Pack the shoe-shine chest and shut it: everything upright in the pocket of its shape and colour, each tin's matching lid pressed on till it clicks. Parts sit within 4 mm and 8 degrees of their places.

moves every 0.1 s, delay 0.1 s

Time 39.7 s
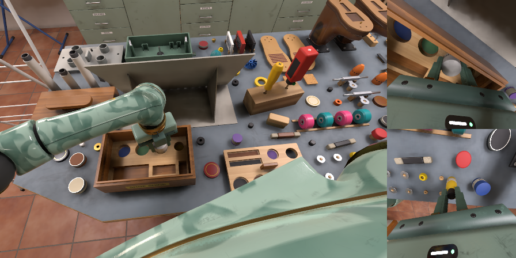C560 R649622310500600500590500543018e616578246 L472633314500600500590500543042e414568270 E475560

hold
hold
R500498500 L499498500
R500493500 L499493500
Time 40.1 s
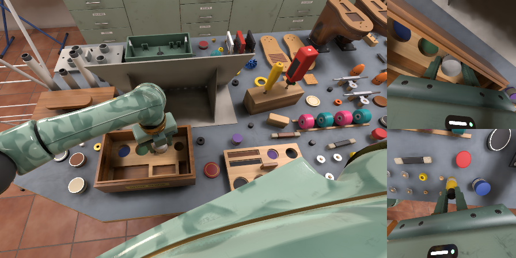C560 R649621310500600500590500543018e616577246 L472634314500600499590501543051e414568270 E475560

R499486499 L500486500
R497478499500498500500 L500474500
R494473499500496500500 L499464499
R487480499500491500500 L494465496
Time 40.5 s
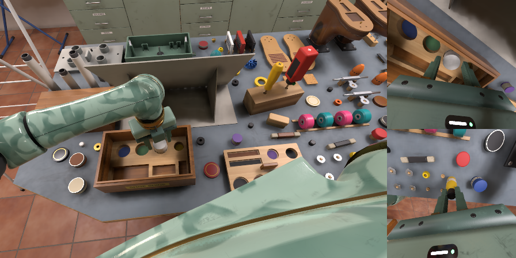C560 R648613310500600500589500546018e620572244 L472623314500600500590500543051e412561272 E475560

R481489499500487500500e500498493 L488472492
R477496498500484500500e496504493 L476484485
R474499498500482501500e496504493 L464492478
R473500497500481501500e496504493 L457496473
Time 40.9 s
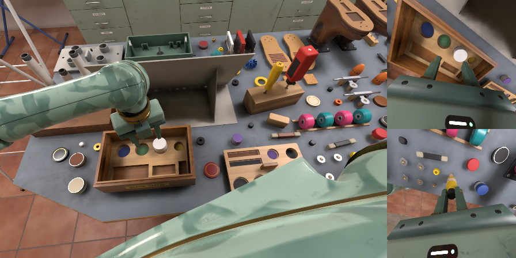C560 R638610309500600500576500565018e619572241 L462615308500600500590500543051e400555268 E475560

R473500497500481500500e496504493 L455497472
R473499498500481500500e496503494 L455497472499500499500
R473499499500482501500 L455498472
R472500499500482501500 L457498474e469499460
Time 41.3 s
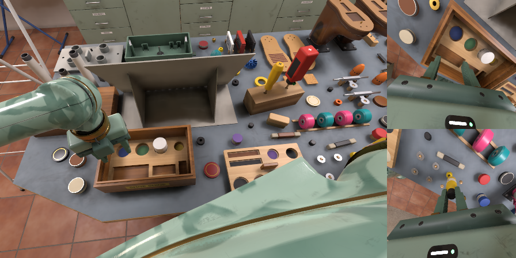C560 R626610309500600500554500584018e617573238 L442614296501600500590499543051e383554252 E475560

R472500500500481500500 L463498477
R470500502500481500500 L473499483
R468500503500482500500 L483499489
R467500504500482500500e500503507 L492500495
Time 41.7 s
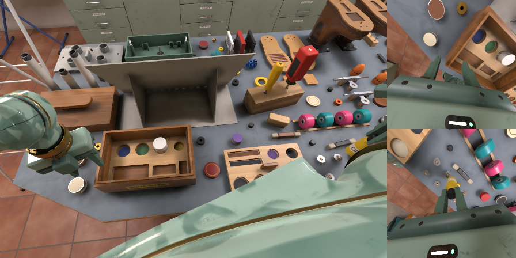C560 R613610309501600500528499596018e617574238 L430613288501600500590499543051e375553239 E475560

R465500506500481501500e501503511
R462500509500481501500e504501516 L500500500
R460499511500482501500e506499522
R456499513500482501500e507498530
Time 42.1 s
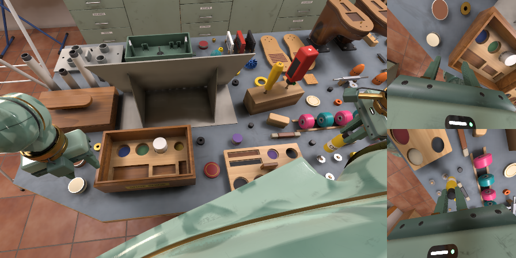C560 R597611312500600500500500600018e618574245 L429613288500600500590500543051e375553239 E475560

R454499516500481500500e507497538
R453499517500481500500
R452499517500482501500
R449498516500482502500
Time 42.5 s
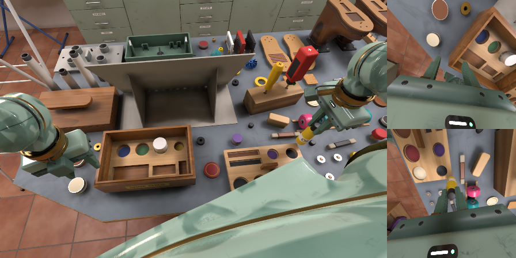C560 R576611319501600500472501596018e621571265 L429613288500600500590500543051e375553239 E475560

R448496515501483502500e496489556
R452494511501487501500e492488554
R455493508500490501500e488487551
R456491505500493501500e480496547
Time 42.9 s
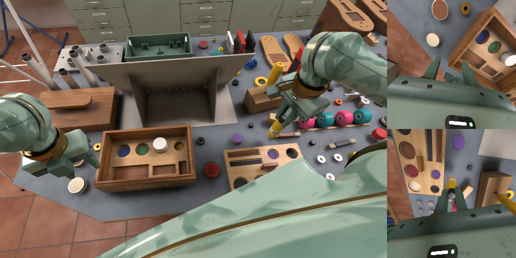C560 R555609323501600500452501588018e618565289 L429613288500600499590500543051e375553239 E475560

R456488502500495501500e473507542
R453486500500496501500e467512541
R450484498e460508543
R448483495500499501500e455504543
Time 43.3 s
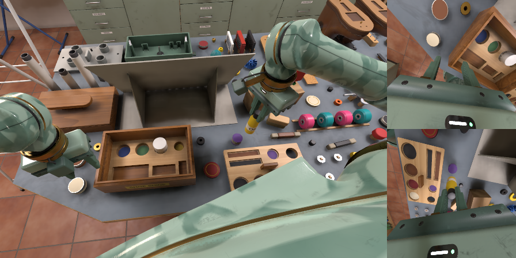C560 R535604323501600500447500585018e603568308 L429613288500600499590500543051e375553239 E475560

R447483493e452497542
R447485492e450490540
R447488492e448489534
R446492491
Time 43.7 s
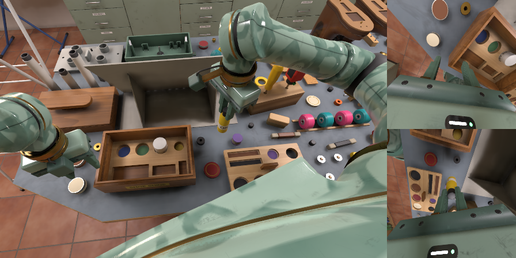C560 R513598319501600500447500585018e581565324 L429613288500600499590500543051e375553239 E475560

R446496490
R448500490e447495514
R455504491e455499507
R466508493e466508500
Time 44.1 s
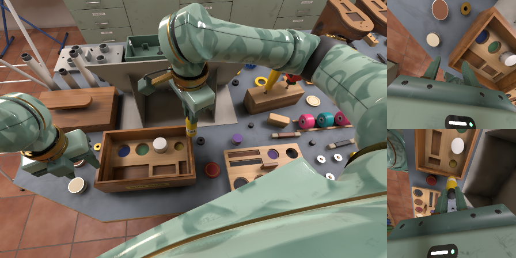C560 R491598315501600500447500585018e559563331 L429613288500600499590500543051e375553239 E475560

R480514496
R492516498
R498509499
hold
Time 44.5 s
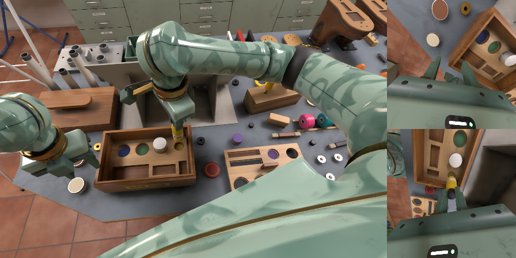C560 R486603314500600500447500585018e554568329 L429613288500600499590500543051e375553239 E475560

R499500500
hold
hold
hold
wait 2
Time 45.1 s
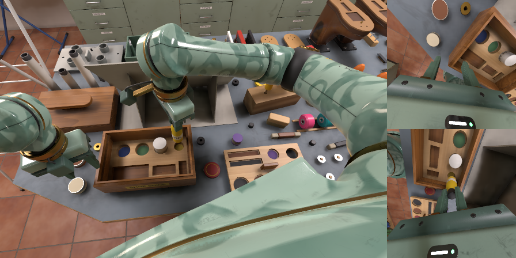C560 R486603314500600500447500585018e554568328 L429613288500600500590500543051e375553239 E475560

R500504499
R500509498501500499500
R500516498
R499521500
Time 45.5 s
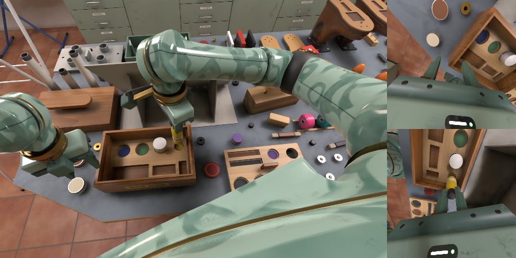C560 R486608314501600500447500585018e554571327 L429613288500600500590500543051e375553239 E475560

R500520500e503520487
R500515500
R500508499
hold
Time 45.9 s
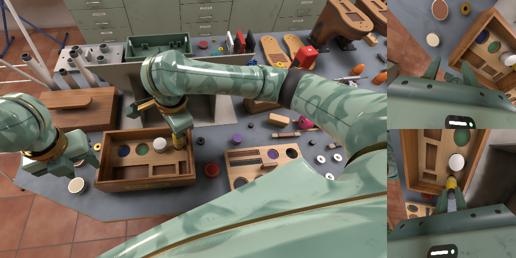C560 R485615314501600501447500585018e554578323 L429613288500600500590500543051e375553239 E475560

hold
hold
hold
R500500500
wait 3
R501500499
R501502499499501501500
R500504500
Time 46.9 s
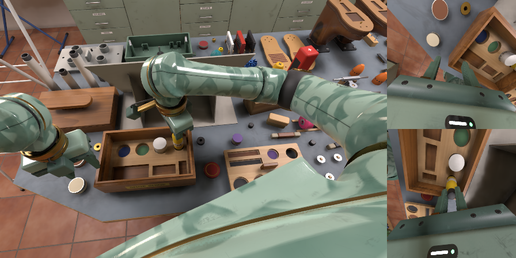C560 R486615314500600500447500585018e555578322 L429613288500600500590500543051e375553239 E475560

R500505500
R500505499
R500505499
R500505500
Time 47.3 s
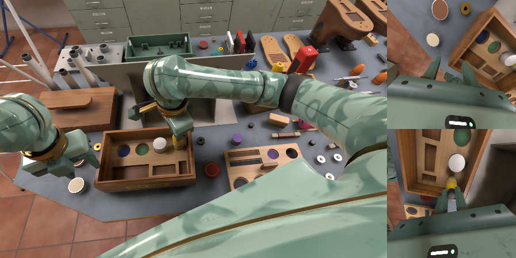C560 R486618314500600500448500585018e555580321 L429613288500600500590500543051e375553239 E475560

R500505500
R500505500
R500504500
R501502499
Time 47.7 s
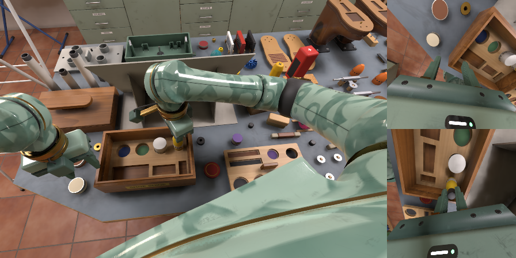C560 R485620314500600500448500585018e555582320 L429613288500600500590500543051e375553239 E475560

hold
hold
R500500500500500500500
hold
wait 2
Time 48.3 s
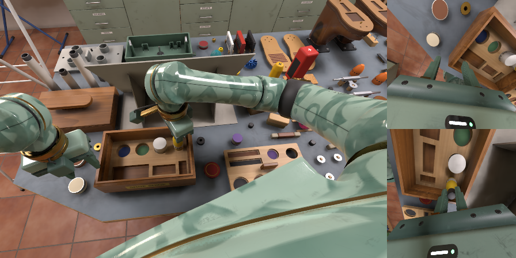C560 R485620314500600500448500585018e555582320 L429613288500600500590500543051e375553239 E475560

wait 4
R500499500500500500510
R500500500
hold
hold
hold
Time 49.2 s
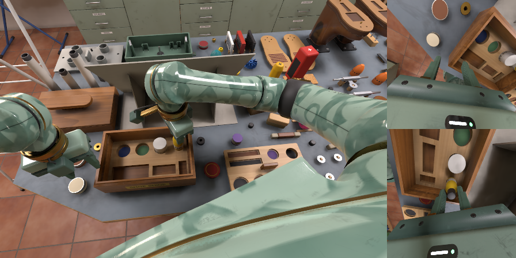C560 R485620314500600500448500585028e555582320 L429613288500600500590500543051e375553239 E475560

R500496499
R501491499
R501482499
R501473500500500500503
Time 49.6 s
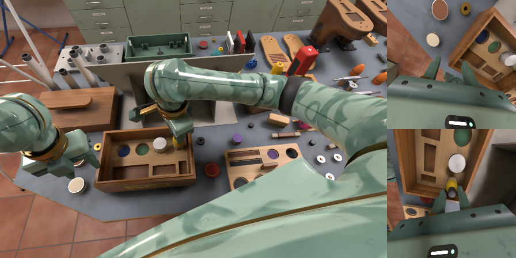C560 R485616314500600500448500585028e555579322 L429613288500600500590500543051e375553239 E475560

R506475496500498500500
R513485491500495500503
R523496484500492500500e518500499
R533505478500490499505e527507492
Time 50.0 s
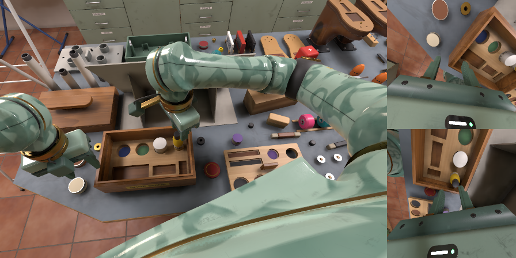C560 R491609310499600500442499582034e559573326 L429613288501600499590500543051e375553239 E475560

R540510478499487500500e538511486
R544511483498485500504e547512480
R546512495497484501500e553510474
R545512509495484502503e556504470
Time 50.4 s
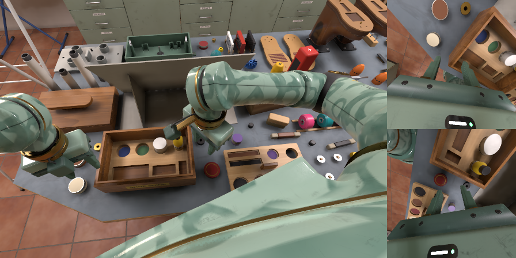C560 R510614304498600498426500567043e579578317 L429613288501600500590500543051e375553239 E475560

R542511521494485503500e552498470
R538510529494485503503e543493474
R535509532495486504500e533490480
R533509533495487504500e525490484
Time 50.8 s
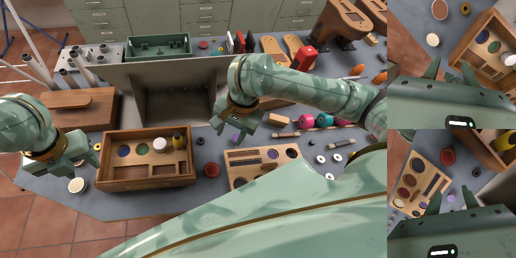C560 R526618316495599487413502549049e599576306 L429613288501600500590500543051e375553239 E475560

R527514527496489503500e515497486
R518521517497492503500
R509523506498495502500
R502521500
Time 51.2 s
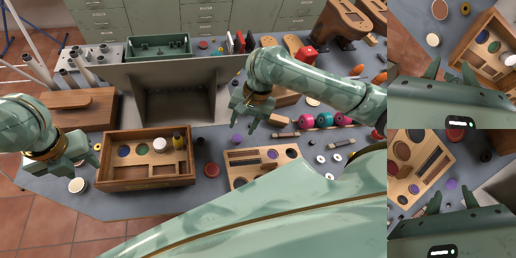C560 R535626324492598481408500538049e603577300 L429613288500600500590500543051e375553239 E475560

R499514498
R499506498
hold
hold
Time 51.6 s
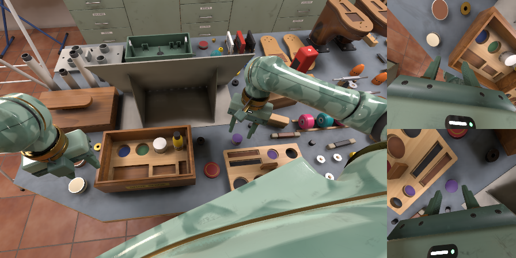C560 R535630324493598481407500538049e602579299 L429613288500600500590500543051e375553239 E475560

hold
R499503498501500500500
R498506497
R498511496
R498515496
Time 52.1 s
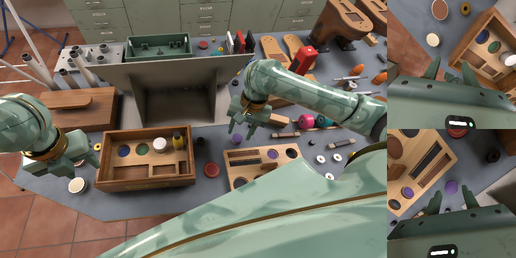C560 R534633323493598482407500538049e602581298 L429613288500600500590500543051e375553239 E475560

R499514496
R499509497
hold
R500501500
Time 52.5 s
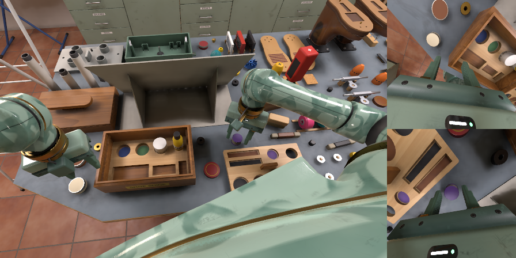C560 R534637321493598482407500538049e601583296 L429613288500600500590500543051e375553239 E475560

hold
R500500500500500500480
hold
hold
hold
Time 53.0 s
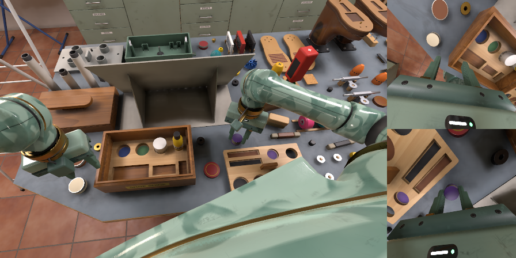C560 R534638322493598482407500538033e601583296 L429613288500600500590500543051e375553239 E475560

hold
R500499499500500500494
hold
hold
R501500500
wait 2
R500494501e500500501
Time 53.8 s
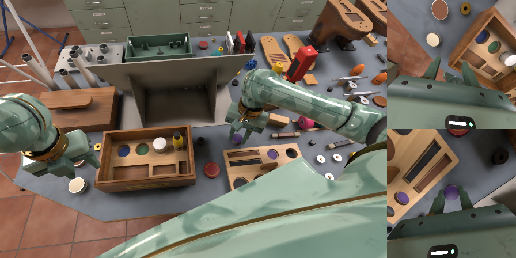C560 R534638322493598482407500538033e601583296 L429613288500600500590500543051e375553239 E475560

R501487502e502496504
R502476504e505488510
R503466506e506481514
R503461507500500500500
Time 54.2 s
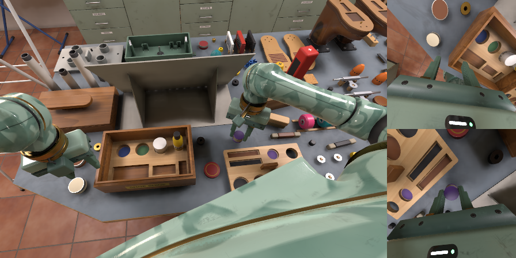C560 R534630323492598482407500538033e602578299 L429613288500600500590500543051e375553239 E475560

R503459507
R504459507
R505459506
R508462503
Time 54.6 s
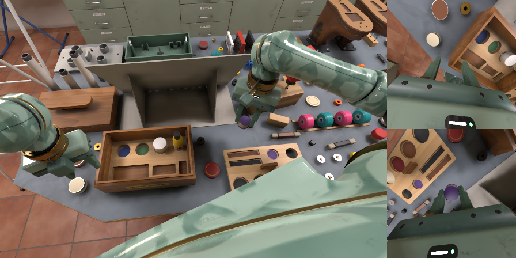C560 R536612326493598483407500538033e605566306 L429613288500600499590500543051e375553239 E475560

R512467500
R518483493e516480492
R523500485
R526517479
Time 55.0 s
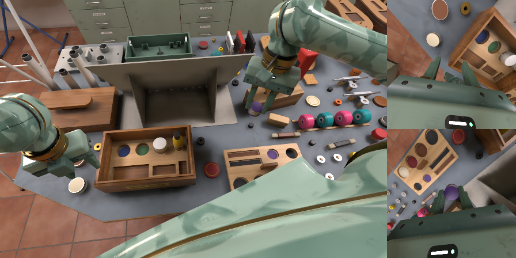C560 R542601325492598482407500538033e613556303 L429613288501600499590500543051e375553239 E475560

R527528476e525455479
R526534475500501500500e517436491
R524535476
R522534477
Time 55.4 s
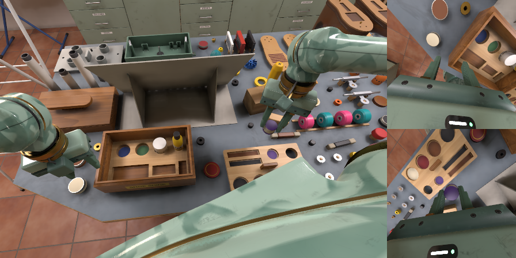C560 R554614315493598482408500538033e620533298 L429613288500600500590500543051e375553239 E475560

R519532481
R511526488500500500500
R504519495
R501510499
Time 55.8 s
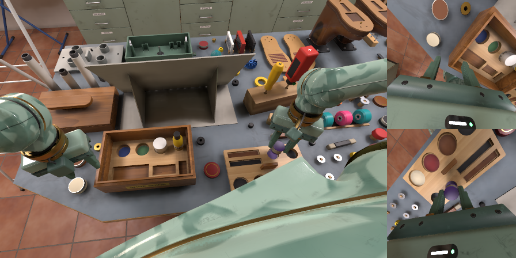C560 R560627308493598482407500538033e620533298 L429613288500600500590500543051e375553239 E475560

R500503499
hold
hold
hold
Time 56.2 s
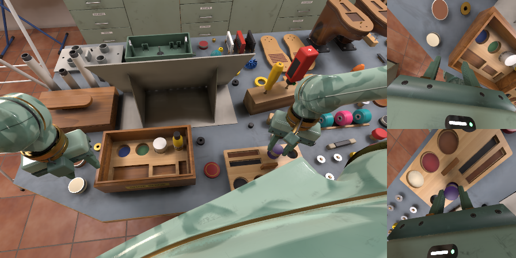C560 R561629308493598482407500538033e620533298 L429613288500600500590500543051e375553239 E475560

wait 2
R500501500
R500502500499500501500
R499503500
R499504500
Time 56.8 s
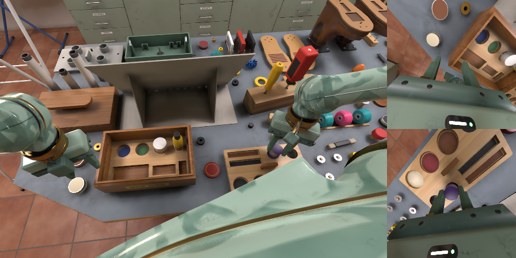C560 R560630308492598481407500538033e621535298 L429613288500600500590500543051e375553239 E475560

R500504500
R500504499
R500504499
R500504500
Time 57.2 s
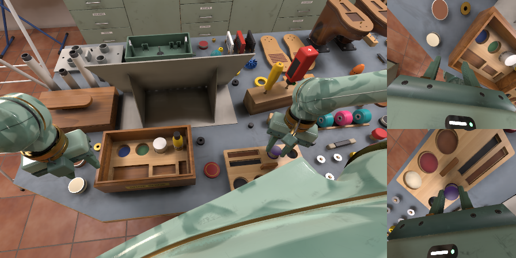C560 R560632308492598481407500538033e621538297 L429613288500600500590500543051e375553239 E475560

R500504500
R500503500
R500502499
hold
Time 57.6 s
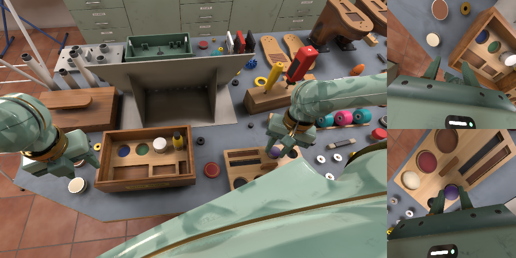C560 R560633308492598481407500538033e621540297 L429613288500600500590500543051e375553239 E475560

hold
R501500500500500500510
hold
hold
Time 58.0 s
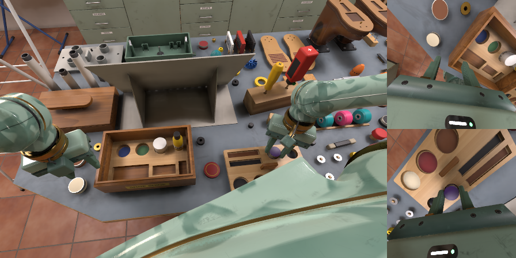C560 R560633308492598481407500538043e621539297 L429613288500600500590500543051e375553239 E475560

hold
R500497500
R500491501
R501482504
R503475506500502499500
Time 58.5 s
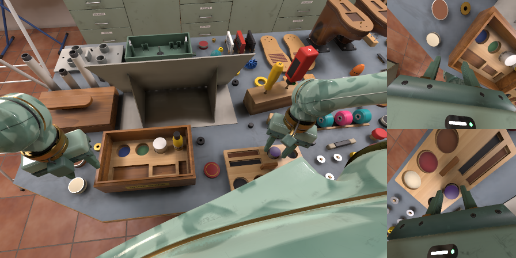C560 R560631308492598481408500538043e620534298 L429613288500600500590500543051e375553239 E475560

R503476508500506499500
R504481510500511498500
R505486511500515497500
R505489512501517496500
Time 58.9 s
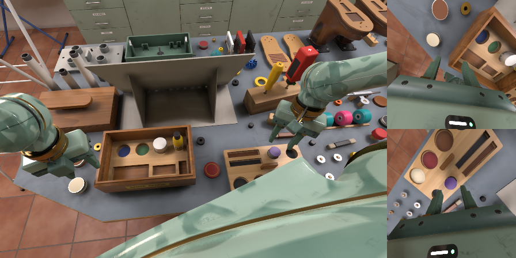C560 R562621313493598483413502549043e619522299 L429613288500600500590500543051e375553239 E475560

R504491512501518496500
R504491512501518496500
R505490512501518496500
R505490512501518497500
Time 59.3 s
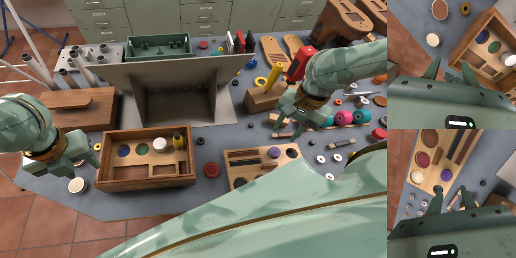C560 R564617318494599486429506571043e618517299 L429613288500600499590500543051e375553239 E475560

R505491512501518497500
R504491512501518497500
R505490513501518497500
R505490513501518497500
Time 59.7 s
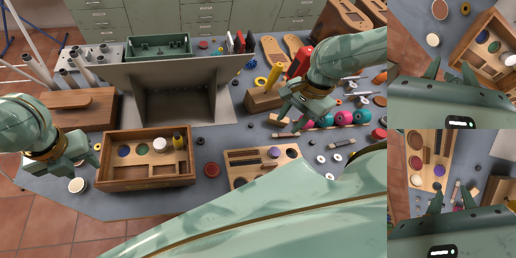C560 R566613324495599489452507587043e616512299 L429613288500600500590500543051e375553239 E475560

R505490512502517497500
R504490512502518497500
R504490512502518498500
R505491512502518498500
